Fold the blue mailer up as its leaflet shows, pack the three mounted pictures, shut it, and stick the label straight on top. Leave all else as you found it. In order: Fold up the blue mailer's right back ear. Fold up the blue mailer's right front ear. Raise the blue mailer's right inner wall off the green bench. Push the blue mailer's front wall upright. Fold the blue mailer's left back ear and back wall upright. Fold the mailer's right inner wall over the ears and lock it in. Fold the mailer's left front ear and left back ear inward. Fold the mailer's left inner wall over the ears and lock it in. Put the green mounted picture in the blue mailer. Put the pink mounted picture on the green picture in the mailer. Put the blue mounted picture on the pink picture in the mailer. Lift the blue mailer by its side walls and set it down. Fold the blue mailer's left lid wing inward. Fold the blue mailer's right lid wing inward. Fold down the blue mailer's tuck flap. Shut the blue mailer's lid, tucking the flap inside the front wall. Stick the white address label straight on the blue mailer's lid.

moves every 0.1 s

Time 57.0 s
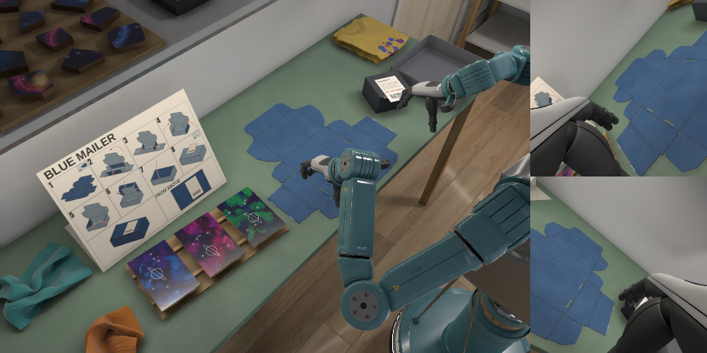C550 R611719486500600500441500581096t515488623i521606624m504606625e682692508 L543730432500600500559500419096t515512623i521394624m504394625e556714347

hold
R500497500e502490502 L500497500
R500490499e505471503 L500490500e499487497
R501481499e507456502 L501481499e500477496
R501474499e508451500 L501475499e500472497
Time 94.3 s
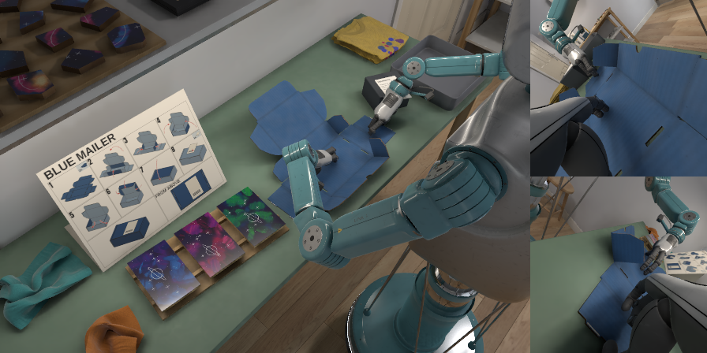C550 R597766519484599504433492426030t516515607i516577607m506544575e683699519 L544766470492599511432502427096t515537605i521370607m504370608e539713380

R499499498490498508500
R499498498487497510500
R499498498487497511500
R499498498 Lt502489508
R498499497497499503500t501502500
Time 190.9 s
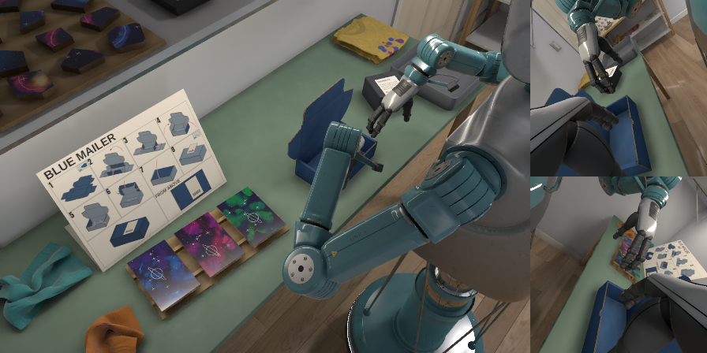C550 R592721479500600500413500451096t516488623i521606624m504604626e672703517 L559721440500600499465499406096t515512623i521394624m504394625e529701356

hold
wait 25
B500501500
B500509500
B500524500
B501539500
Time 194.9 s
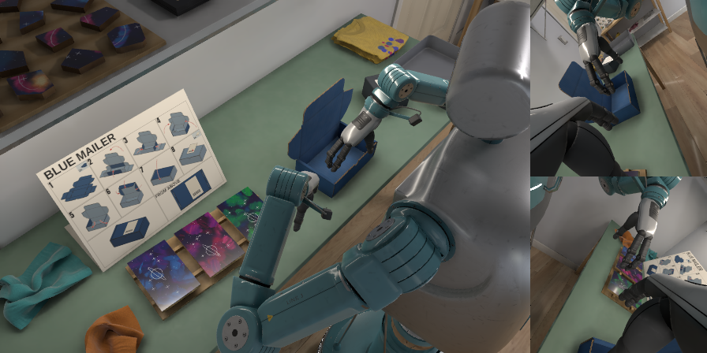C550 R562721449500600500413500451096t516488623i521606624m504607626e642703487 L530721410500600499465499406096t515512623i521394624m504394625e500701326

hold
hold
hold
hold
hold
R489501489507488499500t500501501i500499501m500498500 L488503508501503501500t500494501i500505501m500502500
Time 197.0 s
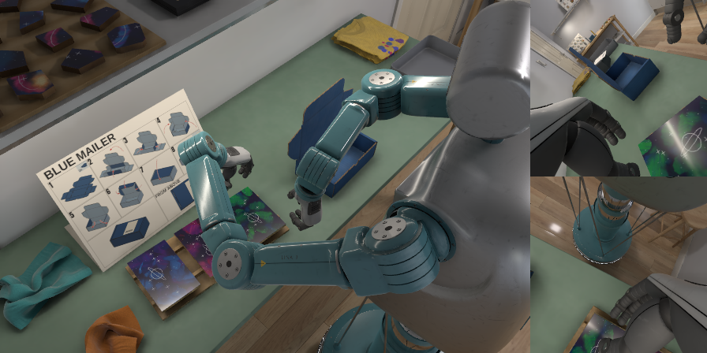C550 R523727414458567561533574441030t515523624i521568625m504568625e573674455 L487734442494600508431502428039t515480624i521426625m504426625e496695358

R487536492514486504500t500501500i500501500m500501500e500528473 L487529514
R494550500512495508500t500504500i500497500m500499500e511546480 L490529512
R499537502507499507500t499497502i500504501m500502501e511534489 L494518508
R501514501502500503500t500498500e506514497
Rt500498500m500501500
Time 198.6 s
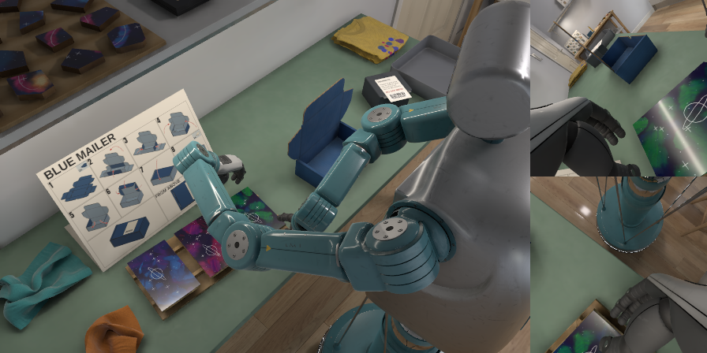C550 R519748414446553565534585459028t515525624i521568626m504568625e577692444 L481749448494599508431501428040t515481624i521426625m504426625e500695368

R496526504e510520492 L497520505
R497518503e508515494 L498517502
R498510502e505509496 L500514500
R498506502e504506498 L503509498
R499505502e504505498 L504505495
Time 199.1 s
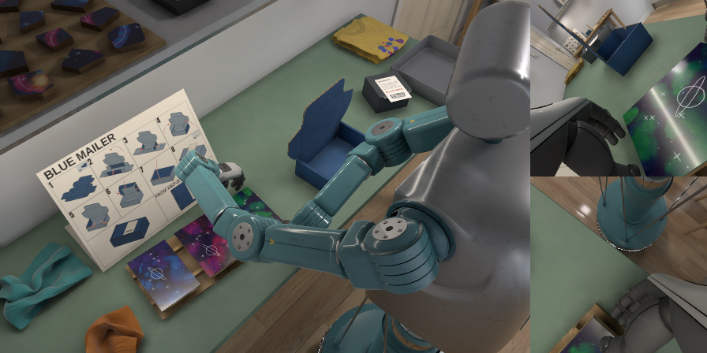C550 R517756415446553565534585459028t515525624i521568626m504568625e580699441 L481757449494599508431501428040t515481624i521426625m504426625e502696372

R499503502e503504499 L505502492
L507500492
Rm500503501 L508501491
Rm500504501 L508500491
L508500490
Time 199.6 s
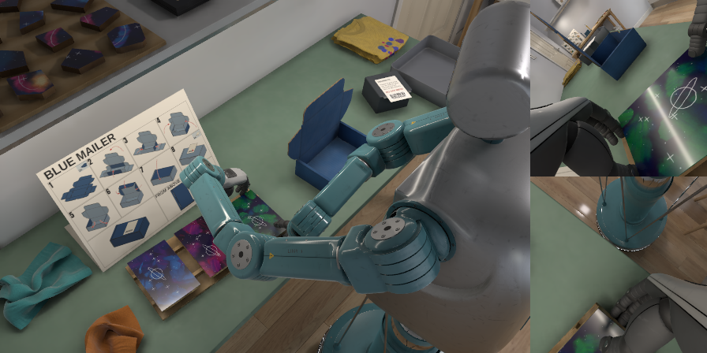C550 R517757416446553565534585459027t515525624i521568626m504566624e581700441 L485757444493599508431501428041t515481624i521426625m504426625e502700364

Rm500505502 L507500491
Rm500506502 L504500495
hold
L500500500
Rm500506502
Rt500503500i500496500m500500501 L500499500
Rt500505500i500494500m500496500 L499494501
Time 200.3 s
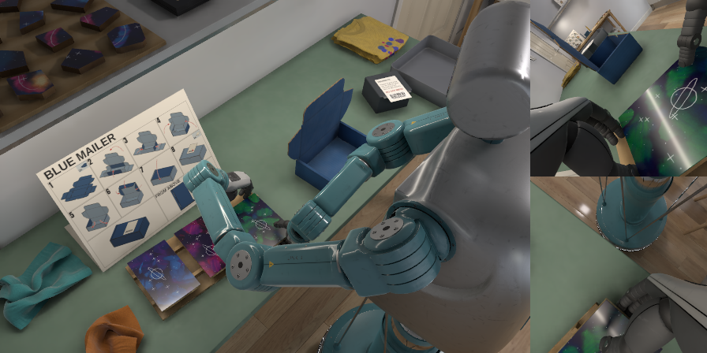C550 R517757416446553565534585459026t515526624i521568626m504566625e581700441 L487757442493599508431501428041t515481624i521426625m504426625e502702360

Rt500505500i500494500m500495500 L497488502
Rt500505500i500494500m500495500 L497484502
Rt500504500i500499500m500495500 L497484501
Rt500504500m500495500 L492481494
Rt500504500m500494500 L487478486
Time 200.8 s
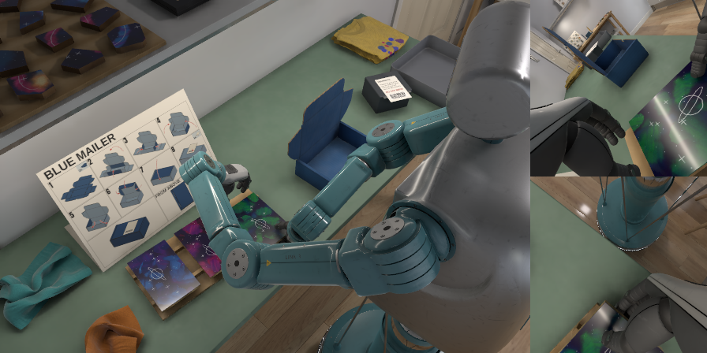C550 R517757416446553565534585459013t515533624i521562626m504559626e581700441 L485749441493599508431501428041t515481624i521426625m504426625e499699359

Rt500505500m500500499 L485477482
Rt500505498i500495498m500497498 L486477482
Rt502517494i500487496m500493497 L486477482
Rt503525489i499481493m500488495 L486477482
Rt503529487i499482493m501487494 L485477482
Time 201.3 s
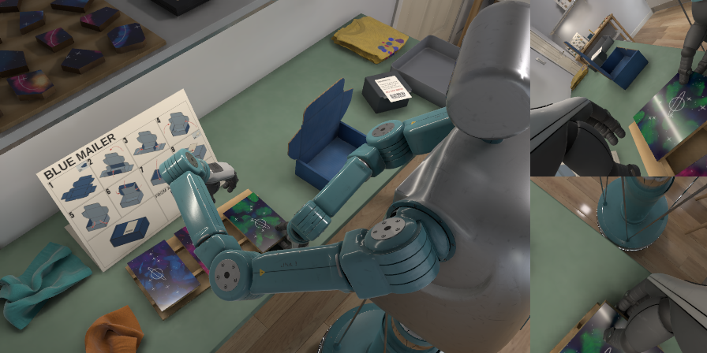C550 R517757416446553565534585459006t515536624i521558624m504557626e581700441 L477736432493599508431501428041t515481624i521426625m504426625e494695351

R500498500i499482493m501487494 L486477481
R498490501501500501500t504529487 L493480472499499499500
R496480503503500502500t503529486e498497502 L501481461498497498500
R495473503503500503500t503529486 L504483455498495498500
R496469503502500502500 L504482456498495498500
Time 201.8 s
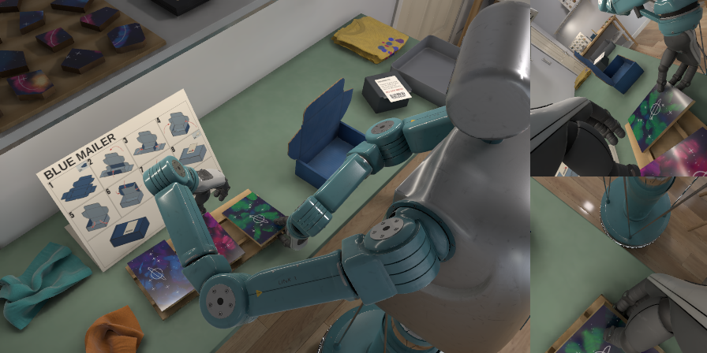C550 R515750417444549567531587462004t516537624i523555624m504556625e580698442 L474725415494600506434501425041t515481624i521426625m504426625e492691336

R497463503501500500500 L505482456498495497500
R500459502499502498500e490480508 L505482456497496497500e503484457
R510461501496510498500e489477510 L504483456497496497500
R521465501495519497500e491477510 L504482456498495497500
R528469502494524496500e492478510 L504482456498495497500
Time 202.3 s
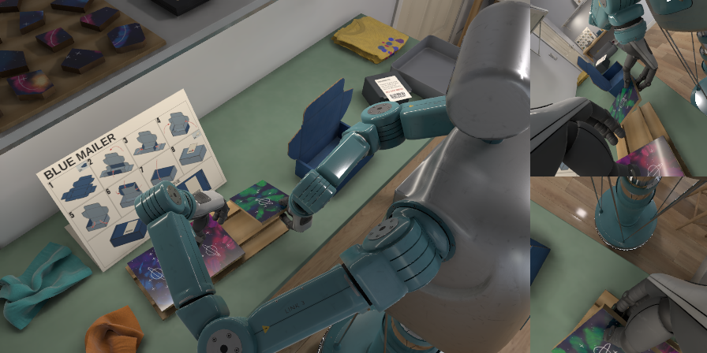C550 R520730418455554572528584454003t516537624i523554624m504555625e575688447 L476716391498600502441501419041t515481624i521426625m504426625e494683312

R530470503494526496500e494476514 L504483459498496498500
R533476511493527497500e499479524 L503490475
R535482518492526498500e506481535 L501497491
R537486522491526499500t504530485i497486493m500490495e512482541 L500500500499500499500
R538487523491526499500e516479544
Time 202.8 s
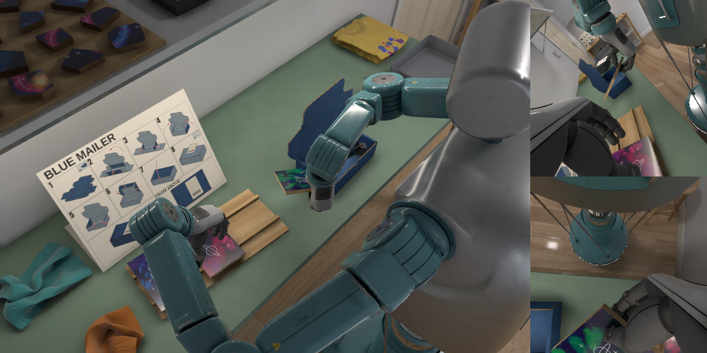C550 R539718425492565575505576435003t516537624i523554624m504555625e577677462 L477711379500600500444500417041t515481624i521426625m504426625e496675302

R536488527491526499500e521476546 L500500500
R532490533492526499500e527472547
R528492540494526500500e533468546
R525494545495525501500e540474544
R523494547496525501500e545487539
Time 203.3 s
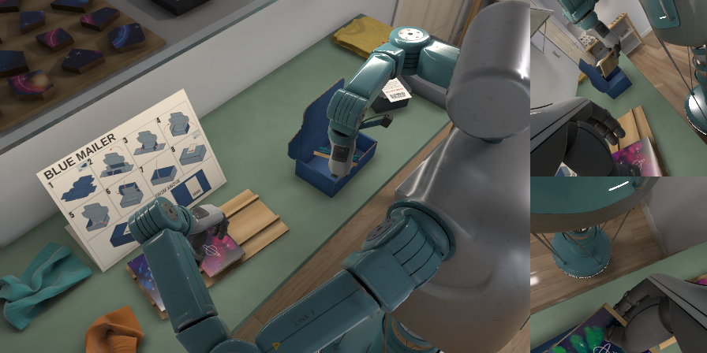C550 R557713442523575562472567431003t516537624i522555624m503555624e593663486 L477711379500600500444500417041t515481624i521426625m504426625e496675302

R522495548496524501500e548496534
R522495549496524501500e550498529
R521495545497522501500
R513496528499514501500
R505499509500505500500
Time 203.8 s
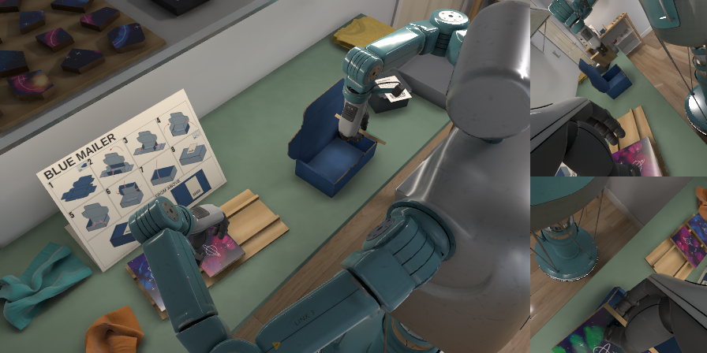C550 R569711464542579544445561443003t516537624i522555624m503555624e617662500 L477711379500600500444500417041t515481624i521426625m504426625e496675302

hold
hold
R483502512500497498500
R468506522500494497500
R471516518501495497500
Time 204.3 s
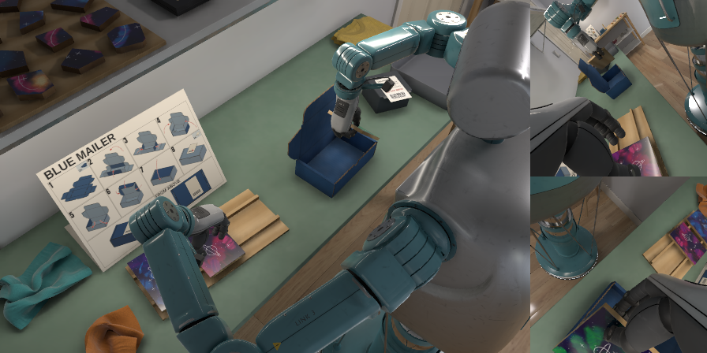C550 R562712469543578545449562441003t516537624i522555624m503555624e613662498 L477711379500600500444500417041t515481624i521426625m504426625e496675302

R484525508503497497500
R494530502504498497500
R498531500504499497500
R499531499504500497500
R499530499504500497500
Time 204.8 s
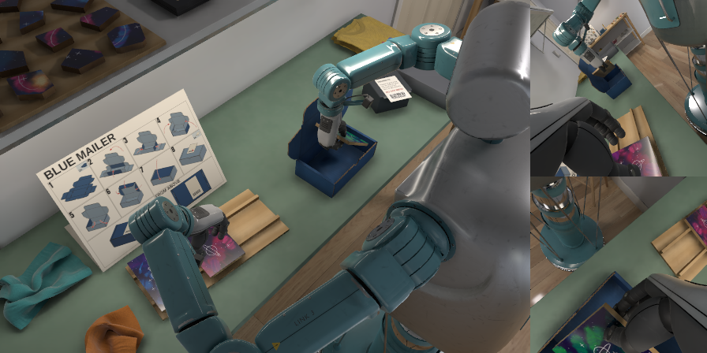C550 R558727471547572551455569443003t516537624i522555624m503555624e607669494 L477711379500600500444500417041t515481624i521426625m504426625e496675302

R499529499504500498500
R499528499504500498500e492509493
R499517499
hold
R500500500
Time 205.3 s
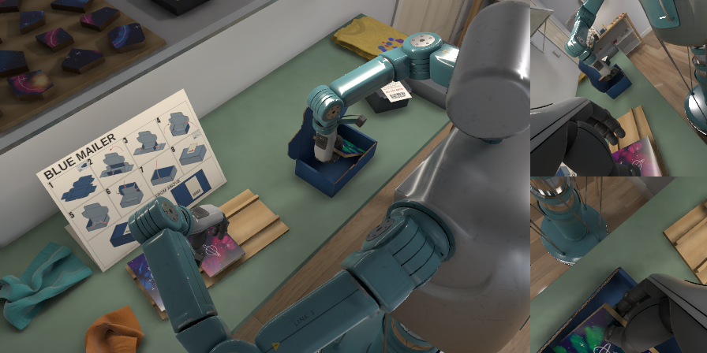C550 R557738471549568554457573447003t516537624i522555624m503555624e604673492 L477711379500600500444500417041t515481624i521426625m504426625e496675302

hold
R500501500
R499505499502499498500
R499509499504499496500
R499510498504500496500
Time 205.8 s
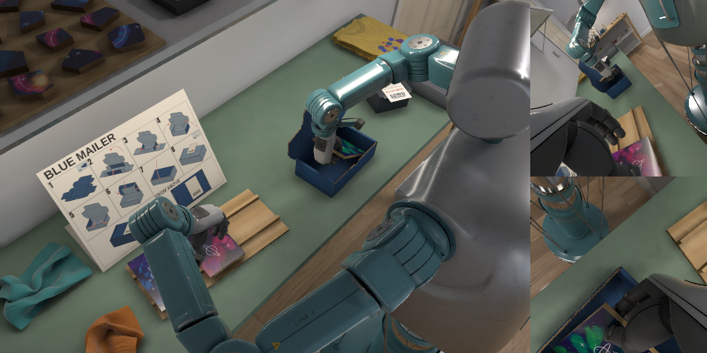C550 R557740471550566556459575448003t516537624i522555624m503555624e602674490 L477711379500600500444500417041t515481624i521426625m504426625e496675302

R498510498503500497500
R499510499503500498500
R500508500
R500504500501500499500
hold
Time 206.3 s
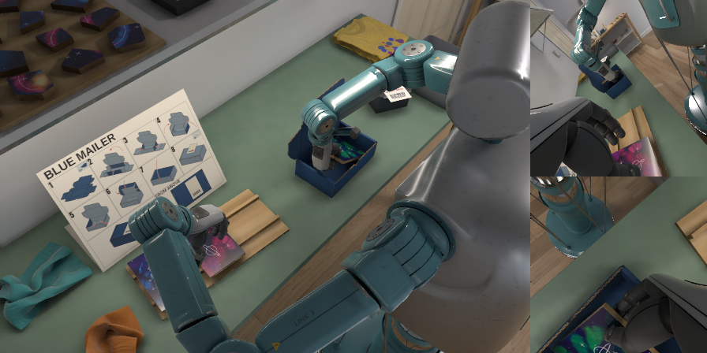C550 R557744471553561559462579452003t516537624i522555624m503555624e599676487 L477711379500600500444500417041t515481624i521426625m504426625e496675302

hold
R499502499498500502500t502523490i499489495m501493497
R498503498496500503500t500508497i499496498m500498499
R498502499496500504500t500499500i500501500m500501500
R499501500496500504500t500499500i500501500m500501500
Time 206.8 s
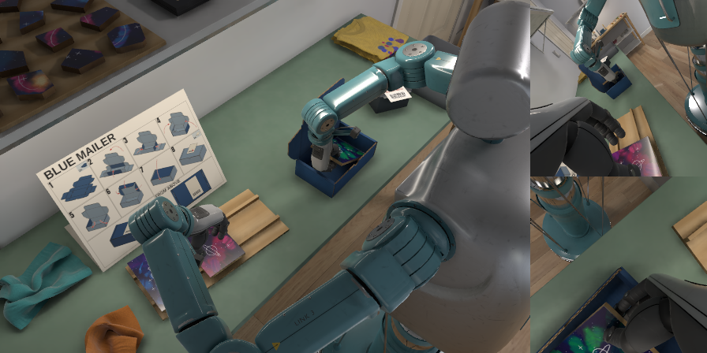C550 R556745470550566556459575448006t515535624i521556624m503556625e601677488 L477711379500600500444500417041t515481624i521426625m504426625e496675302

R500501501496500504500t500499500i500501500m500502500
R501501501495500504500t500499500i500502500m500502500
R501501501495501504500t500494500i500506500m500507500
R501501500496500504500t500489500i500514501m500512500
R501501501496500504500t500485500i500522500m500515500
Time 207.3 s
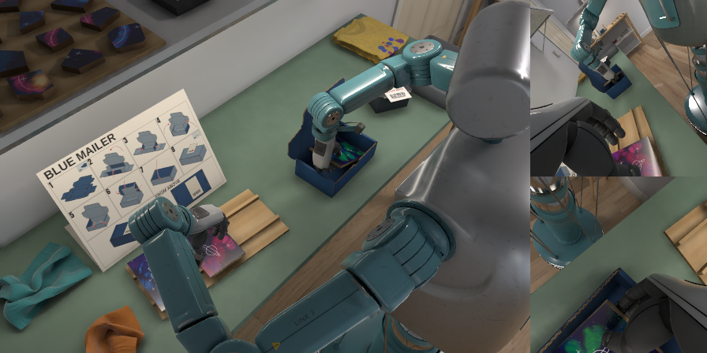C550 R556746470545574550454568443020t515529624i522565625m503564625e606678491 L477711379500600500444500417041t515481624i521426625m504426625e496675302

R501501501496500504500t500483500i499523500m501515500
R501502501496500504500t500483500i499518500m501519500
R501502501496500504500t500482500i500514500m501520499
R501502502495500504500t500482500i500513500m501525498
R501502501495500504500t500483500i500513500m501527497
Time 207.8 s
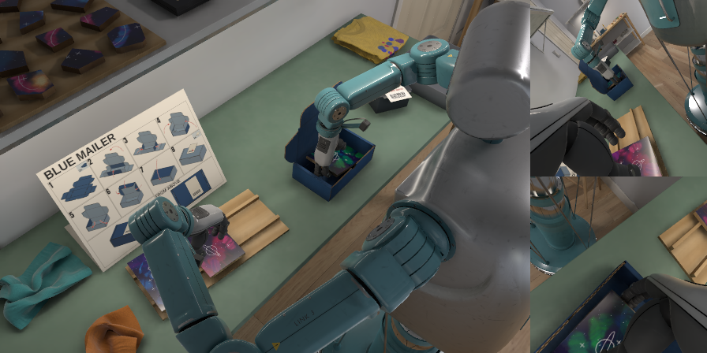C550 R557747471539581544449559438077t515502624i521595625m504594625e612679494 L477711379500600500444500417041t515481624i521426625m504426625e496675302

R501502501496501504500t500485498i500510499m501525496
R501502502496500504500i500506499m500518497
R501503502496500503500i500504498
R502503502496500503500t500499500m499503500
R502503502496500504500i500500499m499498501
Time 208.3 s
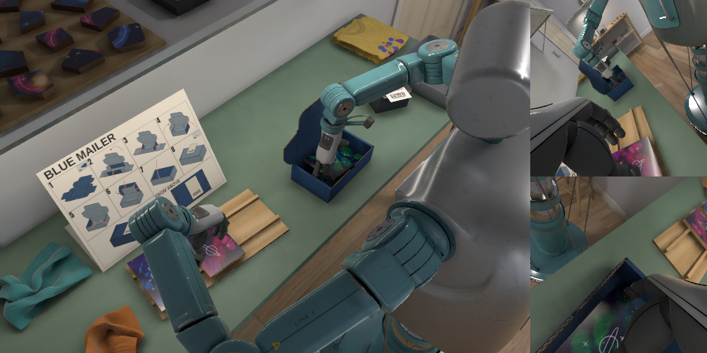C550 R557749471534586538445550434096t515488623i521609622m505619622e617680495 L477711379500600500444500417041t515481624i521426625m504426625e496675302

R502504502495500504500i500498500m499492502
R502504502495501504500i500495502m500489503
R502504502496501504500i500491503m500491502
R502504502496500504500i500490504
R501504503496500504500i500491503
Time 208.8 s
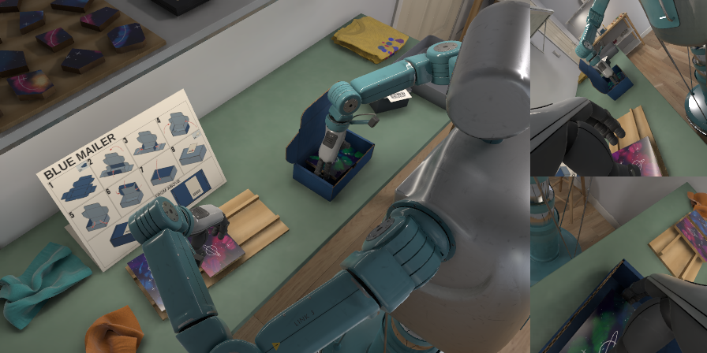C550 R558751472527592530441540430096t515488623i521602625m504607625e623682497 L477711379500600500444500417041t515481624i521426625m504426625e496675302

R502504503496500504500i500493502m500499501
R502505502496500504500
R502505503496500504500
R503506503496500503500
R503506503496500503500
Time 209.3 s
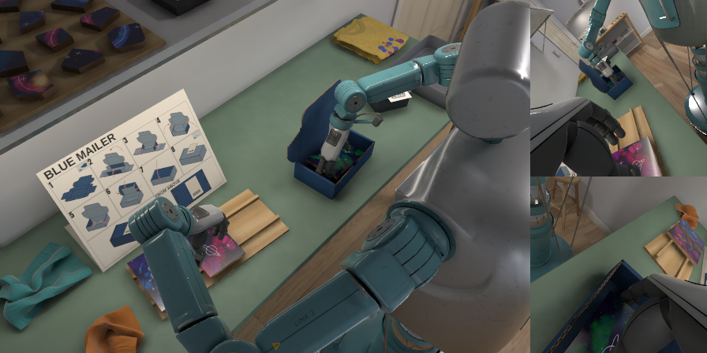C550 R559753473520595523438530427096t515488623i521598626m504606626e629684497 L477711379500600500444500417041t515481624i521426625m504426625e496675302

R502506503496500504500m499500499
R502506502495500504500i499498500
R502506503496501504500
R502506503496501504500i499498501
R503506502496500504500i500499500m500501500
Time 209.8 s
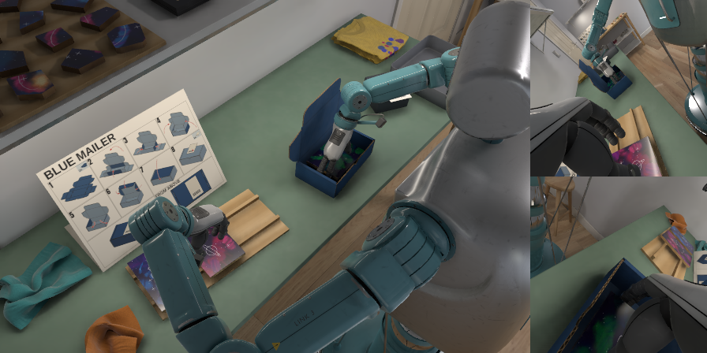C550 R559757474513598515436520426096t515488623i520597626m503606625e634686497 L477711379500600500444500417041t515481624i521426625m504426625e496675302

R503506502496500504500
R502506502496500503500m501500500
R500504501497500502500
R499502498
R497501496499500501500
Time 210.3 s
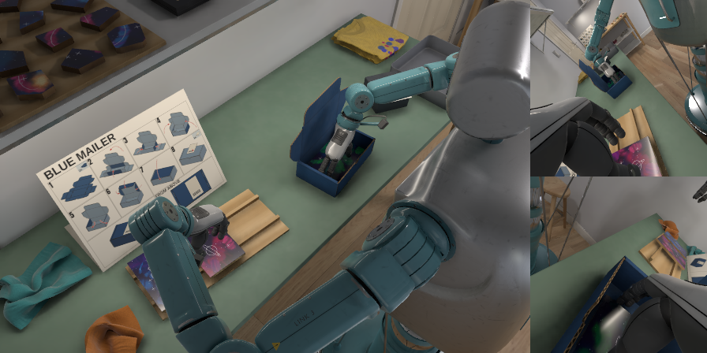C550 R560759474508599509435512425096t515488623i520596626m504606625e637688496 L477711379500600500444500417041t515481624i521426625m504426625e496675302

R496499495i500503500
R497492497498500502500i501507499e500495502
R498481499497500503500i501508498
R500467500496500503500i500506498
R503456500497500502500
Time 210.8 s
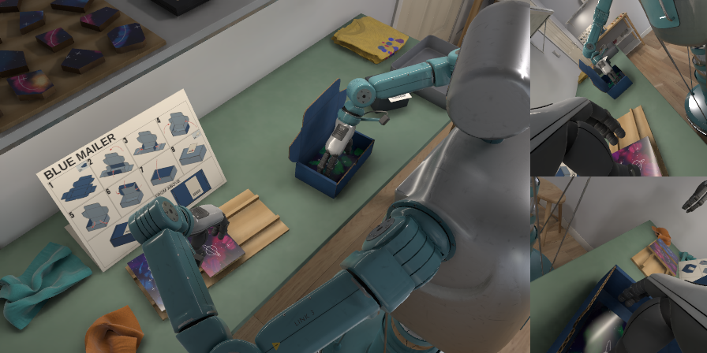C550 R558751473504600505435506425096t515488623i521604624m504606625e639685498 L477711379500600500444500417041t515481624i521426625m504426625e496675302

R509454496497500502500
R517457489497500502500
R524462482497500502500 L500500500
R528466479
R531471475
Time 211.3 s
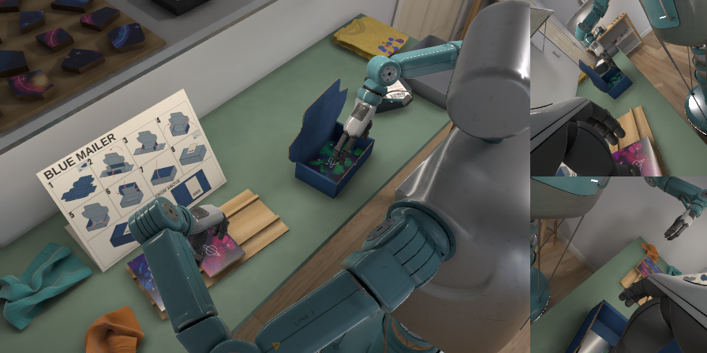C550 R568729466500600501434501425096t515488623i521606624m504606625e651676500 L477711379500600500444500417041t515481624i521426625m504426625e496675302

R531477474e525484500
R520487483
R507496494
hold
hold
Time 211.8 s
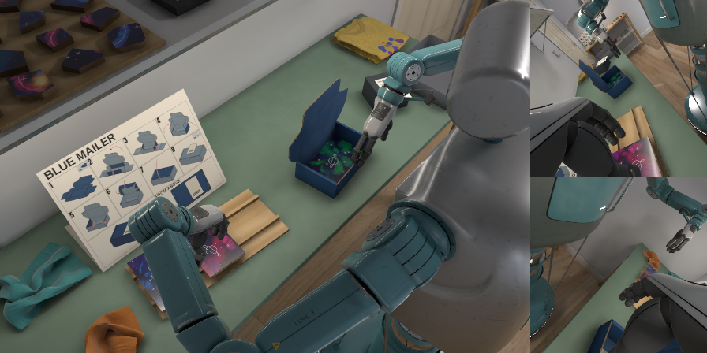C550 R577723458500600501434501425096t515488623i521606624m504606625e658671500 L477711379500600500444500417041t515481624i521426625m504426625e496675302

hold
hold
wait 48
B500501500
B500510499
B500525499
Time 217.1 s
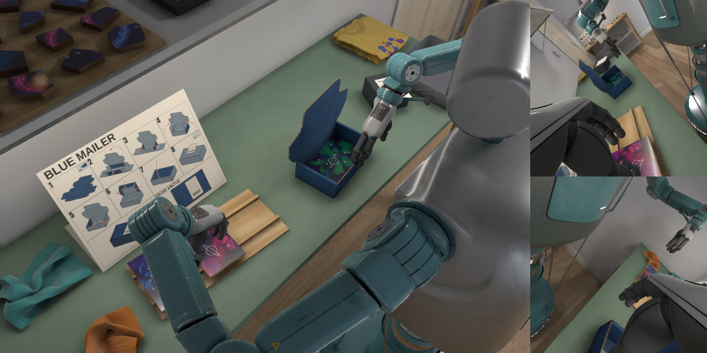C550 R576723458500600500434500425096t515488623i521606624m504606625e657672499 L476711379500600500444500417041t515481624i521426625m504426625e495675301

B500539498
B501549497
B501555497
B501556497
B500551497
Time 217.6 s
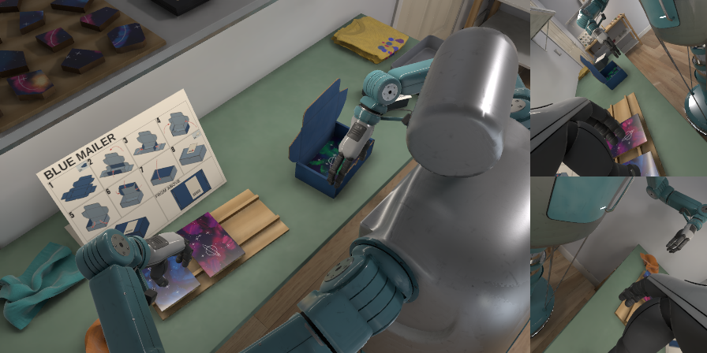C550 R558723439500600500433500425096t515488623i521606624m504606625e640672479 L457711361500600500443500418041t515481624i521426625m504426625e476675283

B500541498
B500528499
B501513499
hold
hold
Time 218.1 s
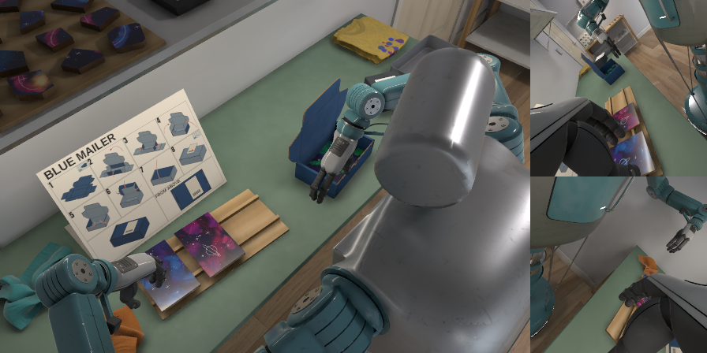C550 R548723429501600500433501426096t515488623i521606624m504606625e631672469 L448711352500600500442500418041t515481624i521426625m504426625e466675274

hold
hold
hold
hold
hold
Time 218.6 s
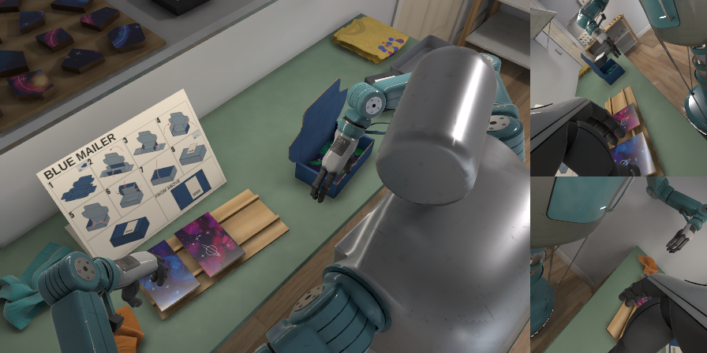C550 R549723430500600500433500426096t515488623i521606624m504606625e631672470 L448711352500600500442500418041t515481624i521426625m504426625e466675274

hold
R484501487508489500500t500506501i500494501m500497500 L503506519501501501500
R469502474515478500500t500512501i500487501m500491500 L507512539503503503500
R461503470518474500500t500515501i500484501m500487500 L507516548504503504500
R462503469519474500500t500513500i500487500m500487500 L508515547504503504500
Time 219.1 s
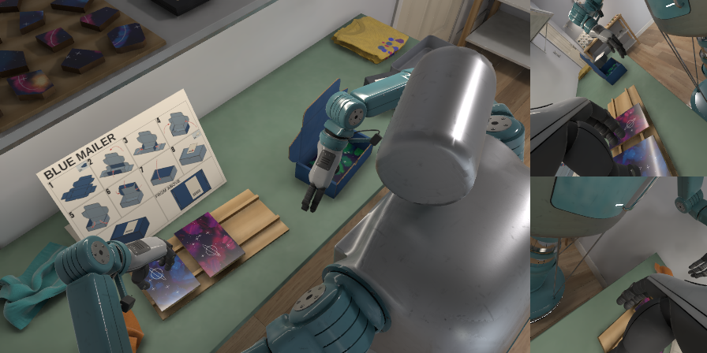C550 R538724422498598517454515412081t516499624i521593625m504597625e609675471 L450715365497600503440501420041t515481624i521426625m504426625e464683284

R464502469519474500500t500512500i500487500m500487500 L510514546504503504500
R465502469519474500500t500513500i500487500m500488500e426491478 L509514547504503503500
R464503470518474500500t500513500i500487500m500488500e431488472 L508515547504503503500
R464503470518474501500t500511500i500488500m500488500e437488466 L508514546504503504500
R465503470518474501500t500510500i500495500m500488500e443488460 L508514546504503504500
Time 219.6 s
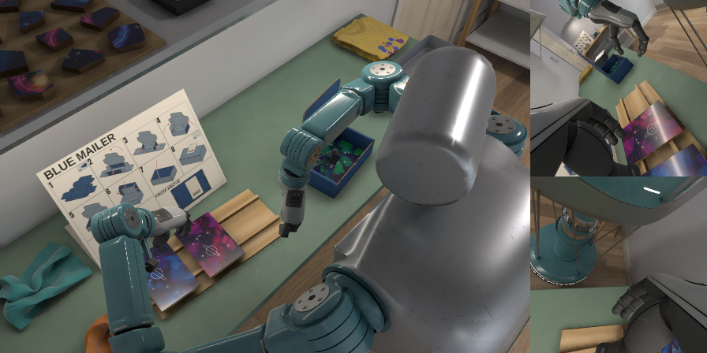C550 R518725407483587546498547412042t515518624i521573625m505578625e570671459 L455723391491599510435502424041t515481624i521426625m504426625e463693305

R465503470518474501500t500504500i500496500m500494500 L508514546504503504500
R465504470518474501500t500503500m500495500e456496452 L508515546504503504500
R466505471518474500500m500499500e464509450 L507517544504503504500
R469509474518476501500t501512497i500492498m500496499e473517451 L504519542504502503500
R472517479517480503500t500502500i500499500m499500500e483522457 L501524538503502503500
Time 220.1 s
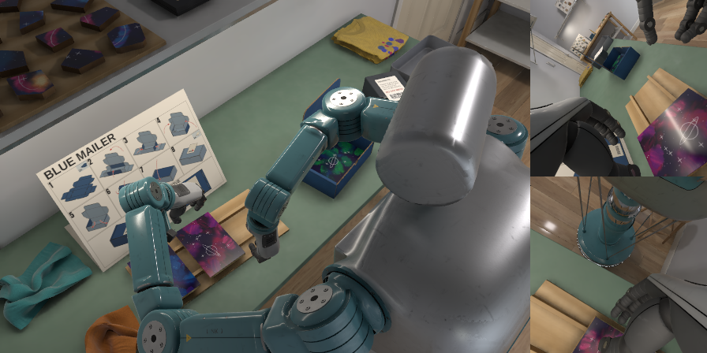C550 R498727393458568559535573441028t516526624i521567625m505569625e548672433 L459732415486598517431503428041t515481624i521426625m504426625e467697325

R482536489515488506500t500510498i500494499m500496499e497538467 L494532529502501502500
R492550499512496508500t499496501i501503501m500500501e510550478 L489537520
R498536502507499506500e511536489 L491526510
R501514501i500504501
L499501499
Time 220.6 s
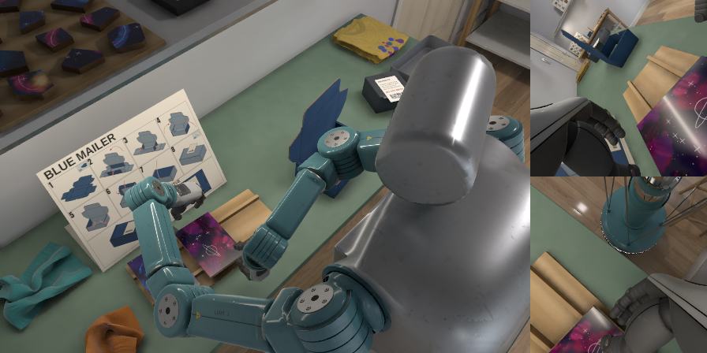C550 R492742391446553565534585459027t515526624i521568625m504568626e549688422 L456745425485597518430503428041t515481624i521426625m504426625e471698336

hold
R500501501
hold
R499507501 L499505501
R498518503e507514496 L498513503
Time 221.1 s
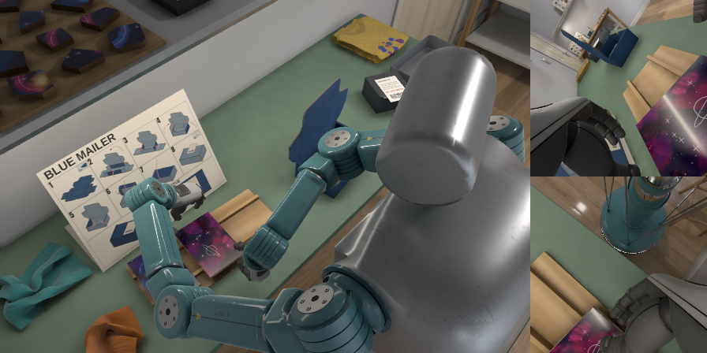C550 R492744391446553565534585459028t515526624i521568625m504568626e549688423 L456746425485597518430503428041t515481624i521426625m504426625e471699336

R497525505e510522493 L497519505
R497528505e511523492 L496521505
R497523504e509518493 L498519504
R498514503e507512495 L499516501
R498507502e505508497 L501512498
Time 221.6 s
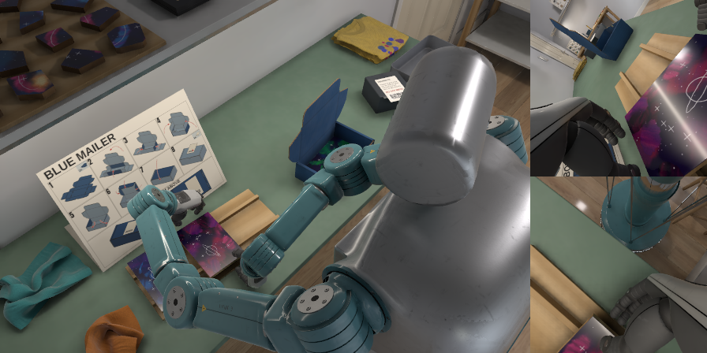C550 R491755393446553565534585459028t515526624i521568625m504568626e554698419 L455756427485597518430503428041t515481624i521426625m504426625e474699341

R498505502e504507497 L503506496
R499504502e503505498 L505502494
L506501492
R500501501 L507501491
L508501490
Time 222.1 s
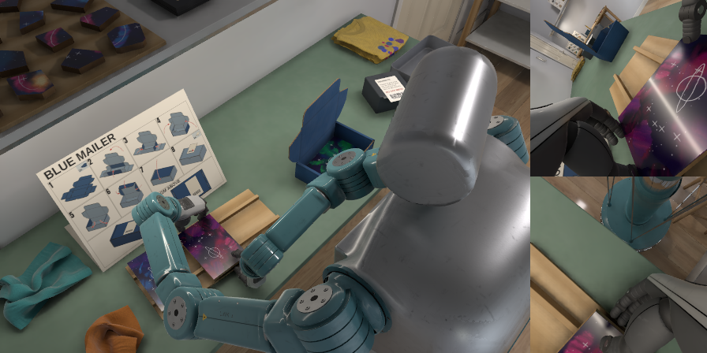C550 R490757394446553565534585459027t515526624i521568625m504567625e555700418 L457757423484597518430502428041t515481624i521426625m504426625e474702336

Rm500503500 L509500490
L508500491
L506500493
hold
Rm499504501
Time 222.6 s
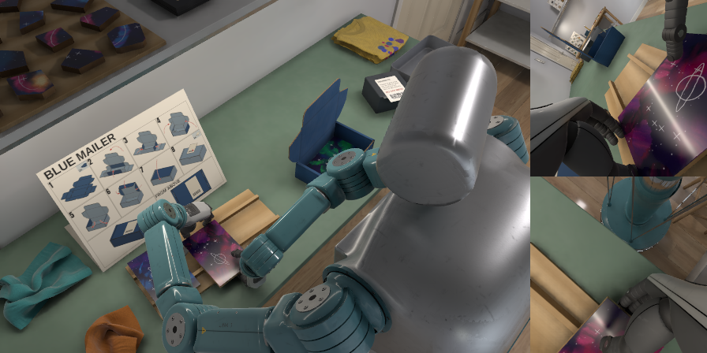C550 R490757394446553565534585459027t515526624i521568625m504567624e555700418 L461757419484597518430502428041t515481624i521426625m504426625e474705330

hold
hold
Rt500505500i500495500m500498501 L499494501
Rm500497501 L498487502
Ri500495500m500496501 L497484503
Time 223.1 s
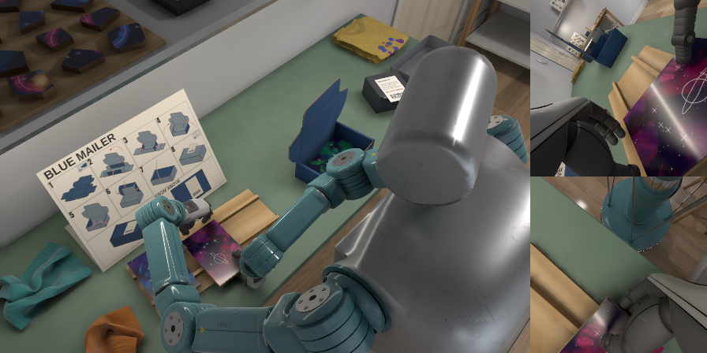C550 R490757394446553565534585459020t515530624i521564626m504565625e555700418 L460754420485597519430503428041t515481624i521426625m504426625e474704330

Rt500504500i500501500m500495500 L496484501
Rt500504500m500494500 L492481494
Rt500504500m500494500 L488478486
Rt500504500m500500499 L485477482
Rt500504500m500502499 L485477481
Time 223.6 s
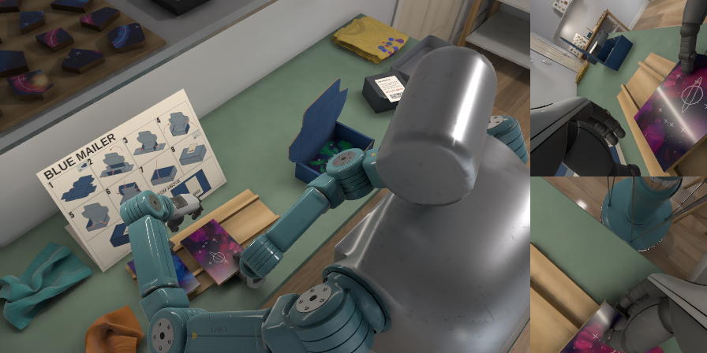C550 R490757394446553565534585459014t515535624i521566626m504560626e555700418 L454742414484597519430503428041t515481624i521426625m504426625e469700326

Rt500504500 L486477482
Rt501505498i500495499m500495499 L486477482
Rt502515494i500487496m501490497 L485477482
R500498500t503525488i499481493m501487495 L487478481
R498489501502500502500t503527486i499483493m501487494e500500500 L499478475498498498500
